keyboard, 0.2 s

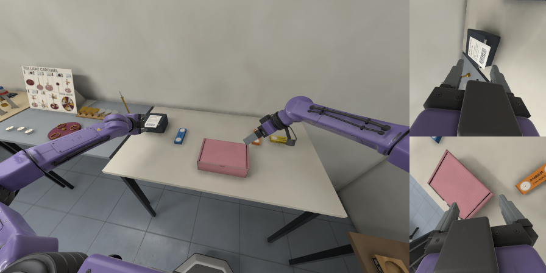R 218 441 451, -46 86 24, 73 20 65, 94. L -322 463 583, 8 57 82, -6 82 -57, 64. Base. Head 11 44. Camera 599, 0 69 72, 100 0 0

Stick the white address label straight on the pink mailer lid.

R> r1 x40 L> d1 f10 w9
